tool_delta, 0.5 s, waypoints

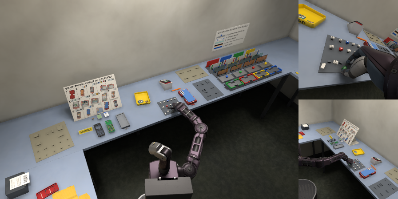R 210 1430 1264, -20 98 7, 8 -5 100, 12, tips 13 22 105, 12 57 106, 5 36 62, -8 34 56, -18 32 49. Base. Camera 2276, 1 72 70, 100 -1 0

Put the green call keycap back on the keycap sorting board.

R501501498498476499501t500500500i500500500m500500500r500500500l500500500 B500501500
